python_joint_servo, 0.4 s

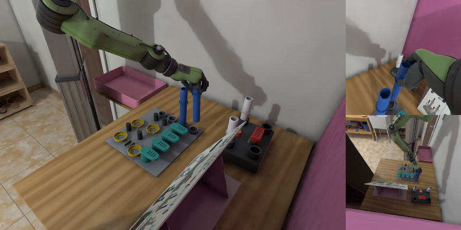R joints -32 62 96 -14 90, 423 -465 232, 37 19 -91, 86 -44 26, 24, tips 14 25 124, 24 64 125, 7 63 125, -10 43 56. Torso joints 934. Base. Camera 170 -1147 662, 18 77 -61, 97 -22 0
arm.servo_j([-0.551, 1.085, 1.679, -0.236, 1.569])
arm.gripper.move(0.024)
arm.move_thumb(0.014, 0.025, 0.124)
arm.move_index(0.024, 0.064, 0.125)
arm.move_middle(0.007, 0.063, 0.125)
arm.move_ring(-0.010, 0.043, 0.056)
torso.move(0.934)
base.move(0.000, 0.000, 0.000)

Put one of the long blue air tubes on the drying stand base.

arm.servo_j([-0.472, 1.096, 1.672, -0.329, 1.615])
arm.gripper.move(0.009)
arm.move_thumb(0.016, 0.049, 0.117)
arm.move_index(0.022, 0.054, 0.122)
arm.move_middle(0.006, 0.052, 0.120)
